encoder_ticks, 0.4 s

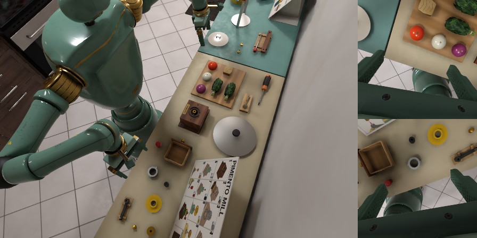R joints 127 79 -109 129 -124 107 23, 398 -350 237, 23 -3 -97, -14 -99 0, 110. L joints 79 78 -55 129 -136 122 14, 397 353 235, 23 4 -97, 14 -99 0, 110. Torso joints 341. Base. Camera 652 -419 940, -23 37 -90, 90 43 -5
3498,2947,813,3516,639,3265,2312,110,2943,2933,1417,3515,501,3438,2211,110,341,0,0,2048

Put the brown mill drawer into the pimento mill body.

3497,2947,813,3516,639,3264,2313,110,2943,2933,1417,3515,501,3438,2211,110,341,6,4,2053
